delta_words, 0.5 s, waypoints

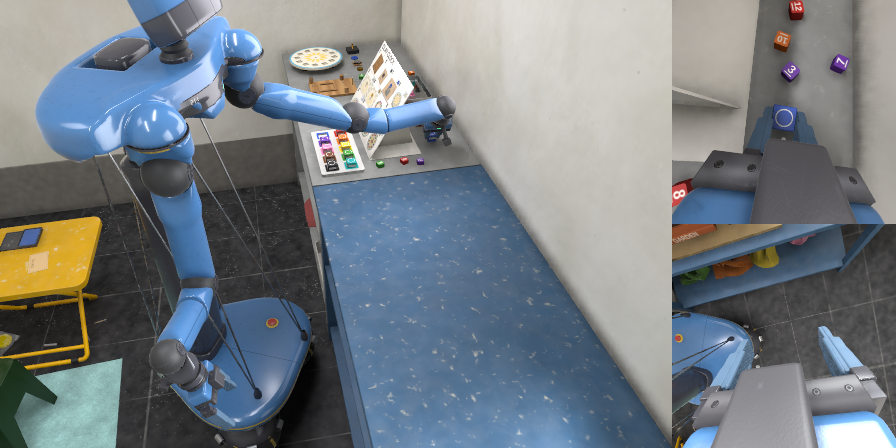R -304 1169 761, 43 90 5, 11 0 -99, 94. L 310 1064 1804, -5 80 60, 100 0 8, 32. Base. Camera 1884, -3 63 77, 100 4 0

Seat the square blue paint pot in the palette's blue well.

R down 1 near 1 tipaway 0 L up 40 near 90 cw 13 close 32 B500499500
